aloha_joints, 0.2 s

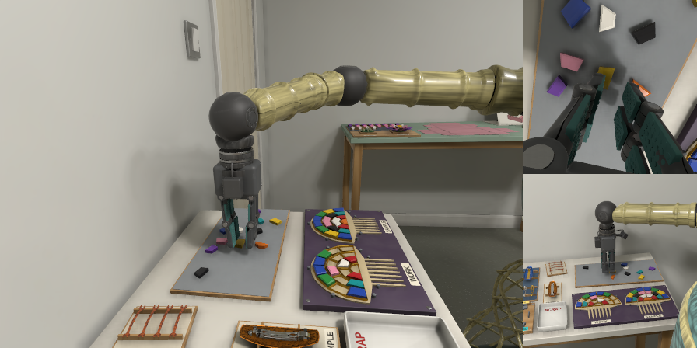R joints 95 5 83 70 97 86 156, 824 190 44, -1 0 -100, -100 2 1, 24. Torso joints 523. Camera 689 742 338, 16 -94 -29, -99 -15 -4
[1.653, 0.082, 1.451, 1.227, 1.692, 1.496, 2.724, 0.21, 0.523]

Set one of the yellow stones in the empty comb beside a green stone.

[1.651, 0.080, 1.445, 1.201, 1.684, 1.488, 2.719, 0.21, 0.523]
